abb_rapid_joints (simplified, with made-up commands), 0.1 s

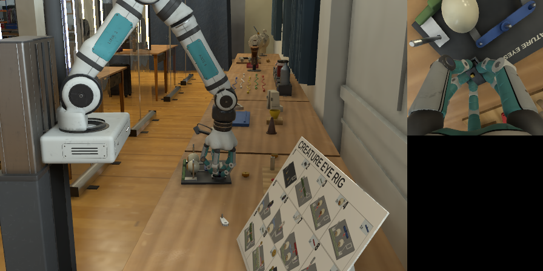R joints -12 27 123 12 34 0, 465 115 37, -8 10 -99, 100 2 -7, 26, tips 0 -22 146, 15 -5 144, 15 14 146, -15 14 146, -15 -7 144. Torso joints 656. Base. Camera 401 -1312 551, 1 96 -26, 100 -1 0
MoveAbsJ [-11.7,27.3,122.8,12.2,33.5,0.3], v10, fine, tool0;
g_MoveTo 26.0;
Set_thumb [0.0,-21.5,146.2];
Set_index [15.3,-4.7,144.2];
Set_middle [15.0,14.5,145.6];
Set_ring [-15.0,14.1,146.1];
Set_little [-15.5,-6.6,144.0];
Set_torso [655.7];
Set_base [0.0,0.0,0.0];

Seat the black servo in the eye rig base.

MoveAbsJ [-14.5,27.0,123.8,4.4,30.7,9.7], v400, fine, tool0;
g_MoveTo 11.5;
Set_thumb [0.0,-5.5,137.2];
Set_index [1.2,-10.1,137.1];
Set_middle [-5.0,9.7,136.7];
Set_ring [5.8,8.4,136.9];
Set_little [-4.6,-11.2,138.9];
Set_base [0.0,-0.1,0.0];
